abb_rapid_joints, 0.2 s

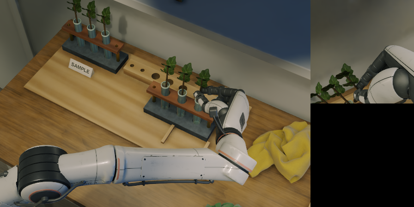R joints 66 50 55 45 89 -52, 597 -530 181, 53 73 -43, 80 -60 -3, 0, tips 21 56 177, 23 77 179, 9 63 92, -14 59 82, -31 58 74. Torso joints 428. Camera -172 -603 1194, 56 15 -81, 26 -97 0
MoveAbsJ [65.8,50.0,55.5,45.3,88.8,-51.8], vmax, fine, tool0;
g_MoveTo 0.0;
Set_thumb [21.4,55.7,176.9];
Set_index [23.0,76.9,178.9];
Set_middle [9.0,63.0,91.8];
Set_ring [-14.1,59.5,81.8];
Set_little [-30.7,58.4,74.1];
Set_torso [427.7];

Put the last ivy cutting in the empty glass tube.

MoveAbsJ [65.8,50.5,56.5,46.0,88.0,-53.0], vmax, fine, tool0;
Set_thumb [21.5,62.9,174.8];
Set_index [24.0,69.3,176.6];
Set_middle [9.0,62.9,91.7];
Set_ring [-14.3,59.8,81.6];
Set_little [-29.9,58.1,74.9];
